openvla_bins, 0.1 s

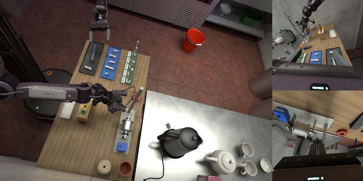R -70 104 914, 52 47 72, -14 -78 61, 8. L -235 -326 1032, -1 99 -10, -97 2 25, 110. Base. Camera 1005, 21 -42 -88

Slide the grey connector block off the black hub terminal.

128 128 128 128 128 128 0 128 128 128 128 128 128 255 128 128 128
